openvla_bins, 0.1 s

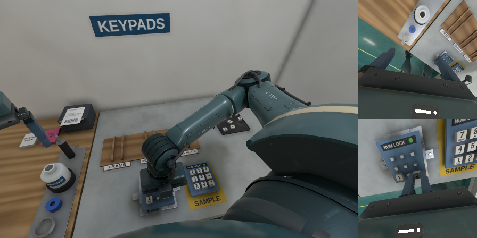R -41 223 477, 0 74 67, 97 -15 17, 17. L -338 73 318, 0 74 67, 78 -42 46, 110. Base. Head -39 42. Camera 541, 0 -74 -67

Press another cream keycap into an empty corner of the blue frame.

128 130 129 128 128 128 20 128 128 128 128 128 128 255 128 128 128 128 128
